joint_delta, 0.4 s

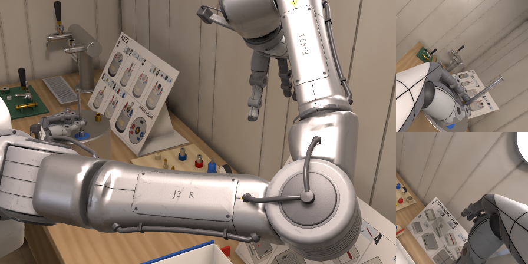R joints 60 86 -16 113 -94 98 -139, 499 -333 538, 0 0 -100, 100 0 0, 104, tips 9 -10 133, 25 112 135, 7 113 135, -11 113 131. L joints -11 17 -22 119 -67 -53 162, 537 297 249, 98 -17 -3, -17 -99 -1, 5, tips 17 -39 134, 26 -60 135, 7 -60 136, -11 -47 60. Torso joints 776. Base. Camera -278 -866 980, 65 59 -48, 68 -73 3

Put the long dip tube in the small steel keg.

L500500500500500500500506t500504500i500495500m500495500r500501500 B500500500
